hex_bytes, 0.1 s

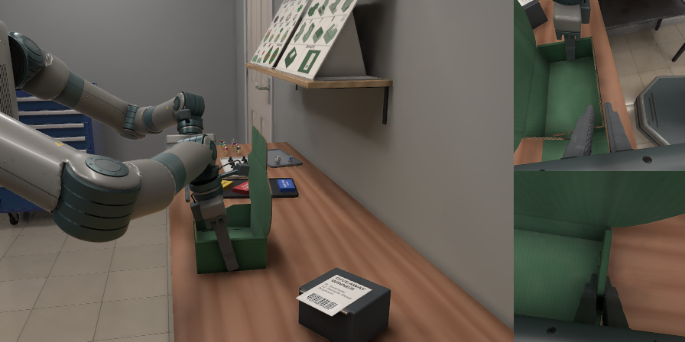R -59 477 954, 26 97 3, 15 -1 -99, 9. L -163 390 1151, 9 82 -57, -99 0 -15, 20. Base. Camera 1298, 0 27 96, 100 1 0

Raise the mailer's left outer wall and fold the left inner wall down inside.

800800800800800800FFB800800800800800800D8E800800800
